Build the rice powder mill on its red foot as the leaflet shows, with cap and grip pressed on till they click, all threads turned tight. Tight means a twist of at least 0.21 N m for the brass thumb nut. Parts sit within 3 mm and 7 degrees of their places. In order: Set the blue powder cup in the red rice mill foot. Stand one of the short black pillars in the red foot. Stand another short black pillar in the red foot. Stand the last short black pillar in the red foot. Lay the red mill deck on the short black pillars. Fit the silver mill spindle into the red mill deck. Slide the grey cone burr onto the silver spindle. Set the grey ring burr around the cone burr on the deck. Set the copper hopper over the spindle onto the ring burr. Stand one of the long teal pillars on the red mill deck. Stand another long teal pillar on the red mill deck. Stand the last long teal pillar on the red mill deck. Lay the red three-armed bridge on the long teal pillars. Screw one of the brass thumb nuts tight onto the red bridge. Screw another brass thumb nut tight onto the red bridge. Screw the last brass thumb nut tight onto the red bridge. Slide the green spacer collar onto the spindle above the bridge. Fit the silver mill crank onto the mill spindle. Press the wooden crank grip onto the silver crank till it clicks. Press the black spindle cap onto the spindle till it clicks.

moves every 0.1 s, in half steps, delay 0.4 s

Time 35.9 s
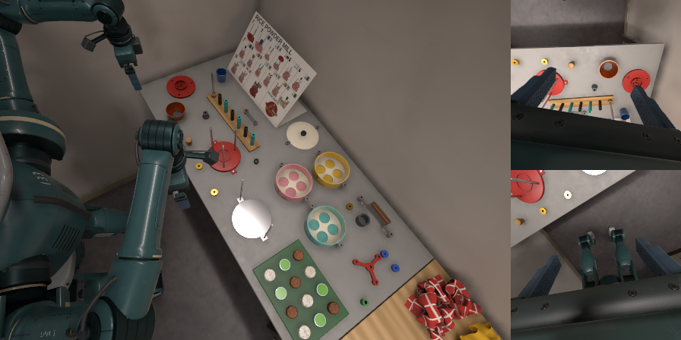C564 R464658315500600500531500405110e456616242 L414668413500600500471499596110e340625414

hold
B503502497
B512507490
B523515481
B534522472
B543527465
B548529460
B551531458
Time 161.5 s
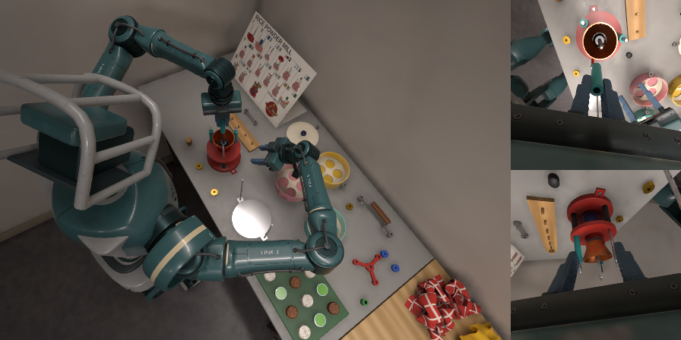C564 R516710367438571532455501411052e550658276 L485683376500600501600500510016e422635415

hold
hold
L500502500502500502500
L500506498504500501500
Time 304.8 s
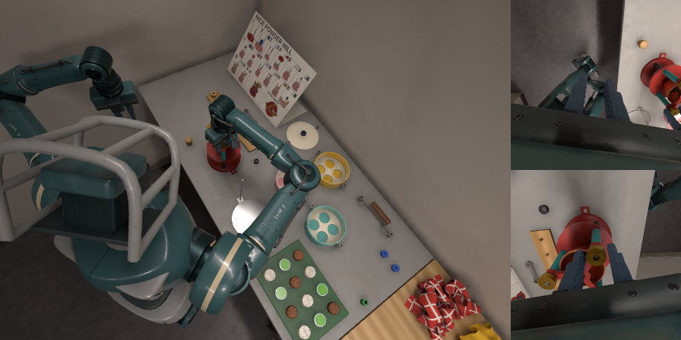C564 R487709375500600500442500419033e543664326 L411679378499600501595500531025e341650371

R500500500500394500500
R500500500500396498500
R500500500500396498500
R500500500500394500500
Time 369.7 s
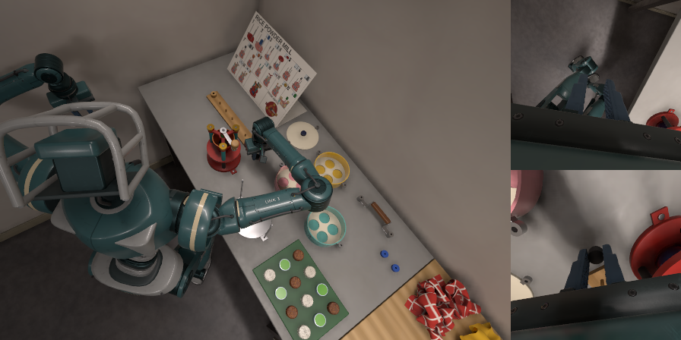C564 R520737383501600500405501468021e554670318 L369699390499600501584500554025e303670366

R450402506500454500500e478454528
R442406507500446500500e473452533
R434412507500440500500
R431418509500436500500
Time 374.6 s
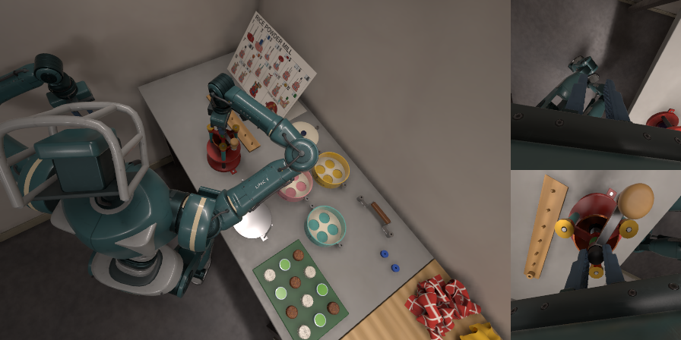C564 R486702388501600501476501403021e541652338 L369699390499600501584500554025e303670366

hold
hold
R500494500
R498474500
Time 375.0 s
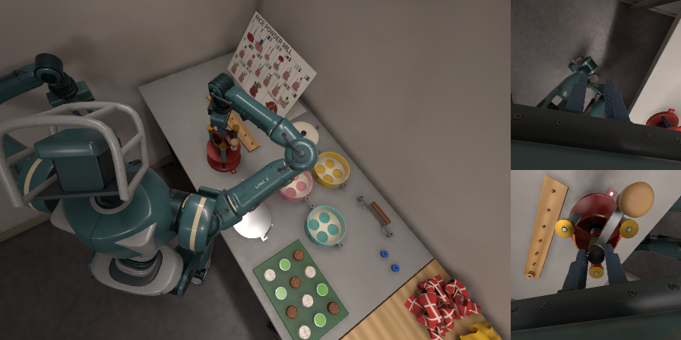C564 R486702389501600501476501403032e541652338 L369699390499600501584500554025e303670366

R498454498502500500538
R496442486
R493438471
R491440455
R490448449
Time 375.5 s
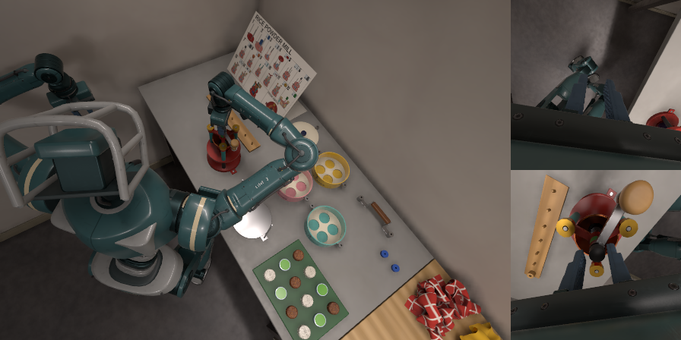C564 R486698389501600501476501403032e540650337 L369699390499600501584500554025e303670366

R491462457e500480476
R494476475
R496490488
hold
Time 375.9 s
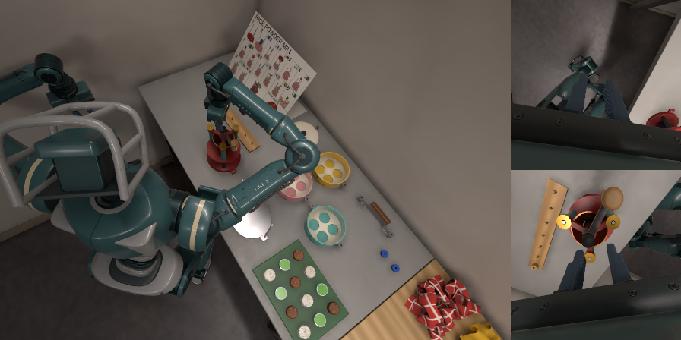C564 R484686381501600502476502403039e540646333 L369699390499600501584500554025e303670366

hold
hold
hold
hold
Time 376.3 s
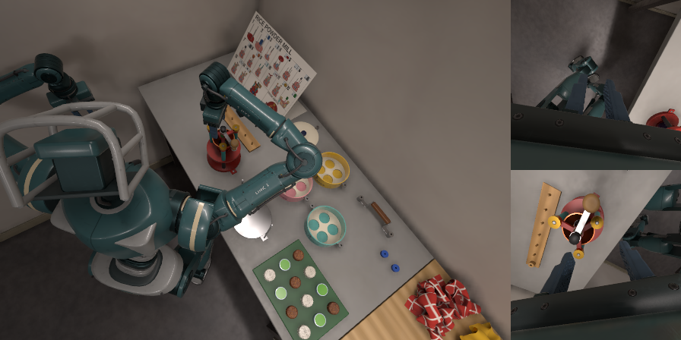C564 R483681377501600502476502403070e540644331 L369699390499600501584500554025e303670366

hold
hold
hold
hold
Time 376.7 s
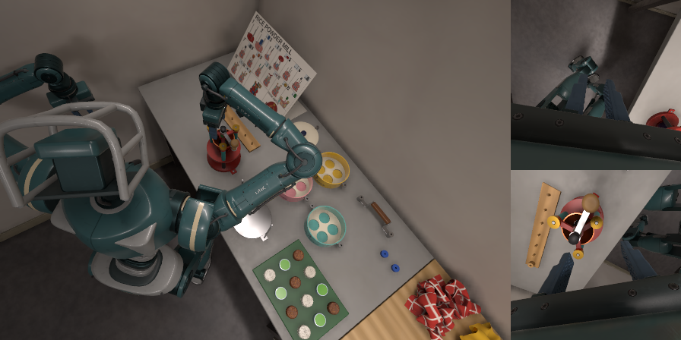C564 R483681377501600502476502403070e540644331 L369699390499600501584500554025e303670366

hold
hold
hold
hold
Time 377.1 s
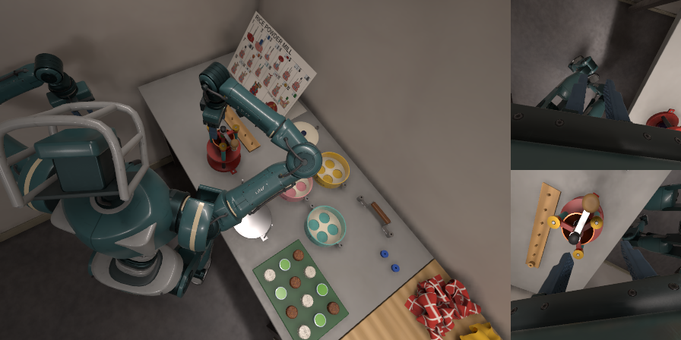C564 R483681377501600502476502403070e540644331 L369699390499600501584500554025e303670366

done
